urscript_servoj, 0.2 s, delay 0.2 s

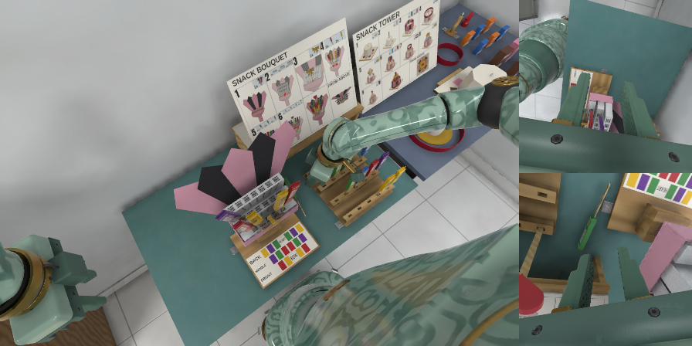R joints 53 46 -86 103 77 -69 51, 394 -175 173, 11 22 -97, -49 86 14, 28. L joints 111 70 -101 121 137 -113 -3, 365 320 473, 0 -1 -100, 100 -1 0, 34. Torso joints 496. Base. Camera 190 105 905, 38 -21 -90, -58 -82 -5
servoj([0.9169, 0.8003, -1.4951, 1.7922, 1.3511, -1.2112, 0.8830]) # right
rq_move(190) # right
servoj([1.9451, 1.2184, -1.7627, 2.1080, 2.3922, -1.9799, -0.0508]) # left
rq_move(176) # left
set_torso([0.496])
set_base([0.000, 0.000, 0.0000])

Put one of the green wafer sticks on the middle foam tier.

servoj([0.7829, 0.7712, -1.4472, 1.7314, 1.0968, -1.0786, 1.1797]) # right
set_base([0.000, 0.000, 0.0002])
